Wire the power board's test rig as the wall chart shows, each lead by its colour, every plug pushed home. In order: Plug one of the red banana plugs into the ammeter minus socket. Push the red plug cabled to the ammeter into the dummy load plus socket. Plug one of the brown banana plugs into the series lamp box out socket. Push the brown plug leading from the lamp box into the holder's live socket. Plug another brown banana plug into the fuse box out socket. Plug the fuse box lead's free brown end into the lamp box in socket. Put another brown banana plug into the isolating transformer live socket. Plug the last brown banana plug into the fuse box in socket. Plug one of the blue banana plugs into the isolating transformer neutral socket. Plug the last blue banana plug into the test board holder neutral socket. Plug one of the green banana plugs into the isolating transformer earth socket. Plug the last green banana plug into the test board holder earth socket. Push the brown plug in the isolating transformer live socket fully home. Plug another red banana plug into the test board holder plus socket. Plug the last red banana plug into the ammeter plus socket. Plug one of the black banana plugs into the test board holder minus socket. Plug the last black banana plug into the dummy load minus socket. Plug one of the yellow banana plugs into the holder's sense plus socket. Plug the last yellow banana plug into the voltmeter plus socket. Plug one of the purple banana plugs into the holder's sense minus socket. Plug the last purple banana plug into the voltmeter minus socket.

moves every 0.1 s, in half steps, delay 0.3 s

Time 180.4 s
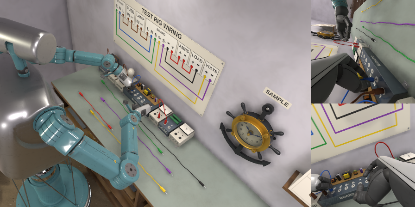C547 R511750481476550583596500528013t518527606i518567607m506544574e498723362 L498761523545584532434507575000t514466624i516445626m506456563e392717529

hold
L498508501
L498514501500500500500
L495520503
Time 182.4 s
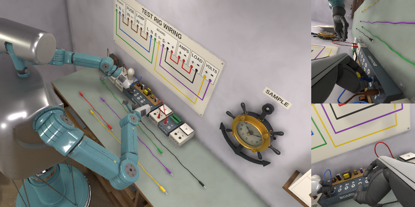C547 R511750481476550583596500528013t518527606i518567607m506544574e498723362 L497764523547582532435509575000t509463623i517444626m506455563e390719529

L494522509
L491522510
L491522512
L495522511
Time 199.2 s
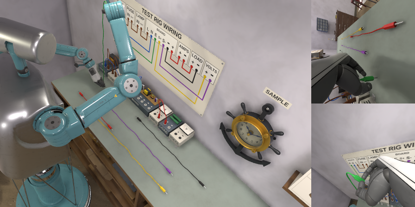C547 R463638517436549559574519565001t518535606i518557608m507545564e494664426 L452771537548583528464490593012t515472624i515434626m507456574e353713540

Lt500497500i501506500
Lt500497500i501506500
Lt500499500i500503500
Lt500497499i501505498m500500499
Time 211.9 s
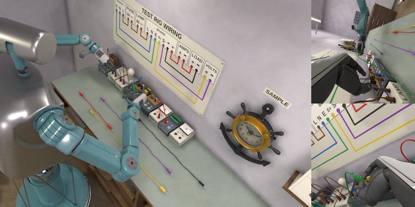C547 R501740494458531585590500544001t518535606i519557608m507545564e498725370 L467739535559580504448534578013t515473624i515433626m506457573e358709542

L551468418486506488500
L552470416486508488500
L551474418486508490500
R500500500 L552488430490506491500e555514478
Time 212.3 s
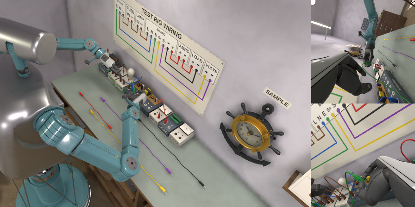C547 R501740494458531585590500544001t518535606i519557608m507545564e498725370 L479732516566575493455547576013t515473624i515433626m506457573e366711541

L553504445493504494500e553512478
L546518462e545514476
L541526477499500498500e537516476
L530526487
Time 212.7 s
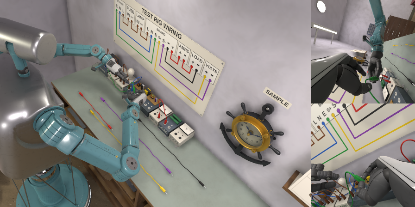C547 R501740494458531585590500544001t518535606i519557608m507545564e498725370 L490728500570570483463556574013t515473624i515433626m506457573e378715537

L522522493
L515514498
L511510498
hold
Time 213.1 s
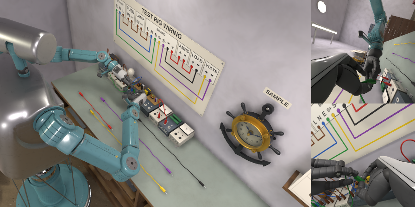C547 R501740494458531585590500544001t518535606i519557608m507545564e498725370 L498732495571568482464557574013t515473624i515433626m506457573e386718532

hold
hold
L500500500505500505500t500496500i500506500
L502500500508502508500
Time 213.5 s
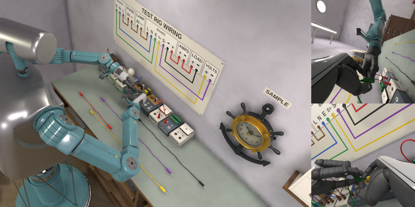C547 R501740494458531585590500544001t518535606i519557608m507545564e498725370 L500734495571568482464557574013t515473624i515433626m506457573e389719530

L502498500507502506500t500496500i500507499
L502500500503500503500t500496500i501507500
Lt500496500i501506500
Lt500496500i501505500
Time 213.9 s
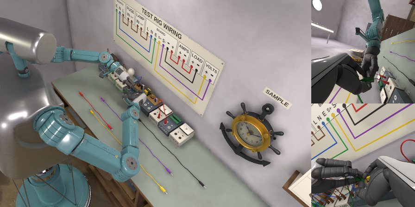C547 R501740494458531585590500544001t518535606i519557608m507545564e498725370 L500734495568571484462553576007t515470624i515438626m506457574e389717531

Lt500499500i500503499
Lt501495498i501507497
Lt501490497i502511496m500500497
Lt501487496i502513495
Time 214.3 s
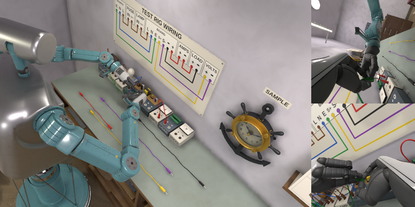C547 R501740494458531585590500544001t518535606i519557608m507545564e498725370 L500734495568572485462552576002t515467625i516443626m506457574e390716531

Lm501500497
Li502513495m501500497
Rt499503499i500497499 Lm500500497
Rt500501500i500499500 Lm500500497
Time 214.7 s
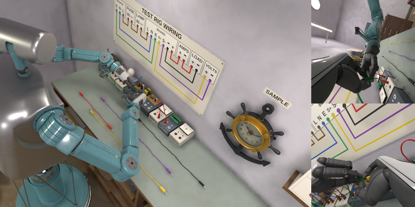C547 R501740494458531585590500544001t518535606i519556608m507545564e498725370 L500734495568572485462552576000t515466624i516445625m506457571e390716531

Rt500499500i500501500
Rt500498500i500502500 Lt501487496m500500497
Rt500498500i500502500
Rt500497500i500503500
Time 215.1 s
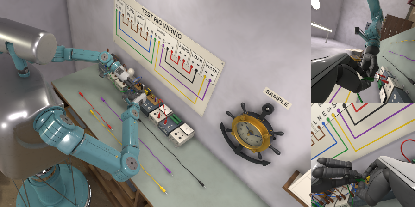C547 R501740494458531585590500544001t518535606i518557608m507545564e498725370 L500734495568572485462552576000t515466624i516445625m506457568e390716531

Rt500493501i499508499m500499504 Lm500499497
Rt500494501m500500506
Rt500497500i499506500m500500506
Rm500500505
